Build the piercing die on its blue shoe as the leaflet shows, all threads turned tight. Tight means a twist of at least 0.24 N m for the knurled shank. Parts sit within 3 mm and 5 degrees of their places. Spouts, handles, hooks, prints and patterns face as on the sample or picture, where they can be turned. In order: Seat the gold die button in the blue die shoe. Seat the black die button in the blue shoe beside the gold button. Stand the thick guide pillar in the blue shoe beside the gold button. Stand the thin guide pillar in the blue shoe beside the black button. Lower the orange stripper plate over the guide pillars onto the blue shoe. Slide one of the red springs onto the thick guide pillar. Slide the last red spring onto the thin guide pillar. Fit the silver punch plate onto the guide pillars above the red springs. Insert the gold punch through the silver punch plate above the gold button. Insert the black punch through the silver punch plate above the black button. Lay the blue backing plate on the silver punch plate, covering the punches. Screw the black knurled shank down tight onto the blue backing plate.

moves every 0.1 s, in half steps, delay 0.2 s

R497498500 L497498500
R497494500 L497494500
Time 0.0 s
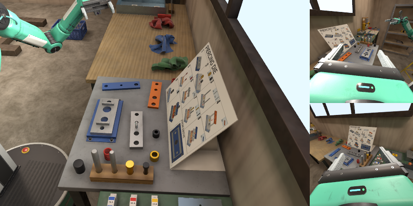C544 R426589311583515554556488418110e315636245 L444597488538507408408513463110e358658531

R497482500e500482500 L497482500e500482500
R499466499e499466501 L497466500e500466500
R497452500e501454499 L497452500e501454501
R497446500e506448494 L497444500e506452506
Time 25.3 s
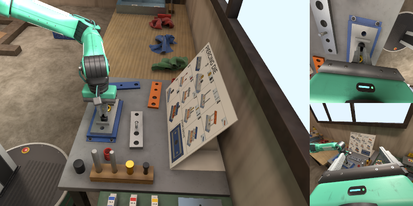C544 R426566311583515554556489418110e315613245 L458655391501600499400501502010e429614479

L497516503
L500518503
L500524503
L500530503
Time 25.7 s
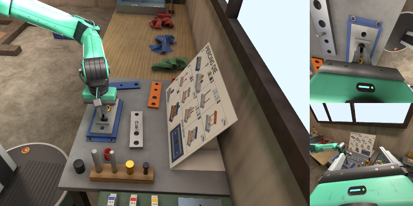C544 R426566311583515554556488418110e315613245 L458657391501600499400501502010e429615479

L500536503
L500538503
L500542503
L500544503
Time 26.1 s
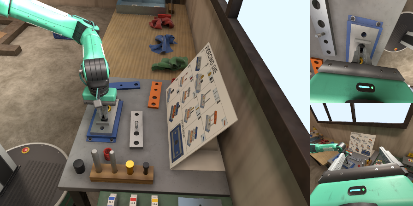C544 R426566311583515554556488418110e315613245 L458658391501600499400501502010e429615479

L500542503
L500542503
hold
hold
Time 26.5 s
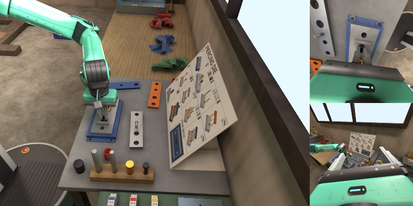C544 R425566311583515554556488418110e315613245 L458660391501600499400501502010e428616479

L500530503
L500516503
L500488500500502500500
L500454494500506500529e510484490
L497422475499516499500e527454476
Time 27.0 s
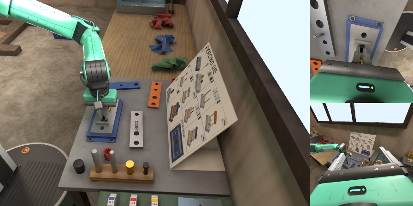C544 R426566311583515554556489418110e315613245 L458660391500600500400500502010e429615479

L498412455499526499500e539430462
L502420436500532500500e540420444
L505432425500534500500e535424430
L507442418500534500500e525438420
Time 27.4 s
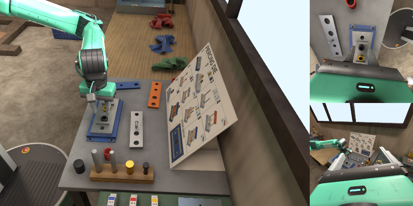C544 R426566311583515554556488418110e315613245 L459644383500600499401500517039e434607474

L507448415500534500500
L507452412499536499500
L505458411499536499500
L505468408499534499500
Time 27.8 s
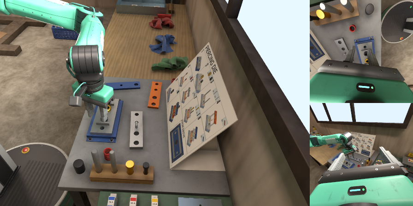C544 R426566311583515554556489418110e315613245 L461632365500600500409500542039e440592457

L507480407499530499500
L505498419499526499500
L504516438500520500500
L502524465500510500500
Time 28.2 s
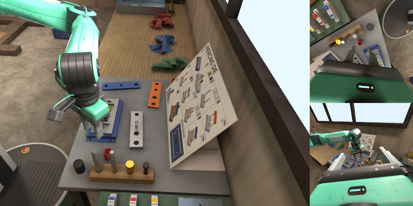C544 R426566311583515554556489418110e315613245 L463627344500600500422500563039e439584436

L500522486
L501514499
L499504501499500499500
hold
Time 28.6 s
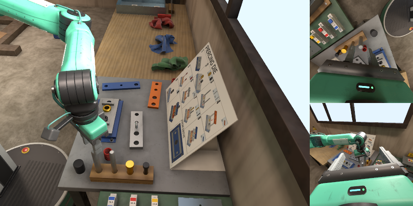C544 R426566311583515554556489418110e315613245 L464631337500600500427500568039e436584426

hold
hold
hold
hold
L500508503
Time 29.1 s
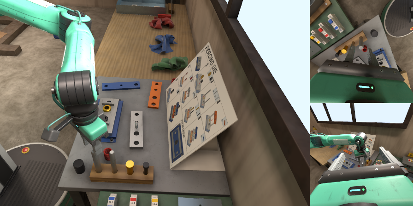C544 R426566311583515554556489418110e315613245 L463632337500600500427500568039e436584426

L501522504
L501544504
L501562504
L500572503
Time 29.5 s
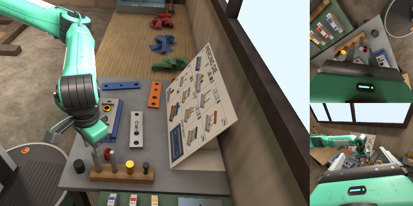C544 R426566311583515554556489418110e315613245 L464635337500600500427500568039e436586426

L499572501e486542491
L499558501
L499540501
L499526501
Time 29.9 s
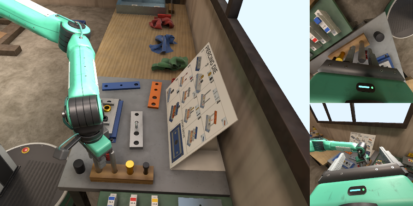C544 R426566311583515554556489418110e315613245 L464651337500600500427500568039e434593426

L497516503
L497508503
hold
hold
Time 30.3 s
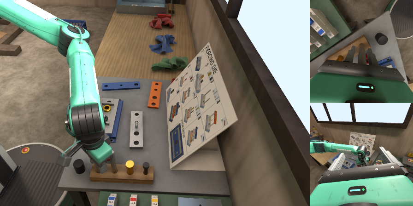C544 R426566311583515554556489418110e315613245 L464657337500600500427500568039e433597425

L499498501500500500461
hold
hold
hold
L497492503
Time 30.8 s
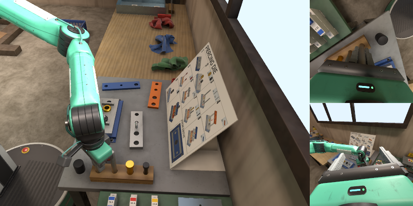C544 R426566311583515554556489418110e315613245 L464657337500600500427500568020e433597425

L497480503
L497466503
L497454503
L497444517
L497440537
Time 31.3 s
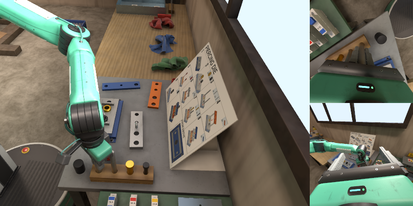C544 R426566311583515554556489418110e315613245 L464654337500600500427500568019e433595426

L496444562
L493454585
L492462600e517502595
L493466605
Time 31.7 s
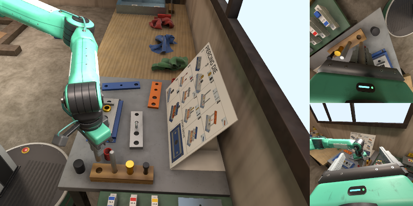C544 R426566311583515554556489418110e315613245 L464643342501600500427501568019e437591434

L493470605
L492474606
L492478606
L492482609
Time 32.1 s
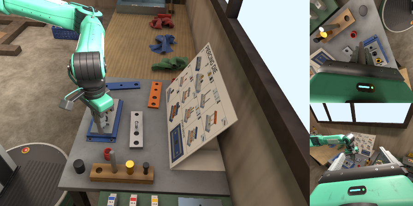C544 R426566311583515554556489418110e315613245 L463635366501600499427501568019e440591456

L492490609
L492500609
L493514607
L494528603
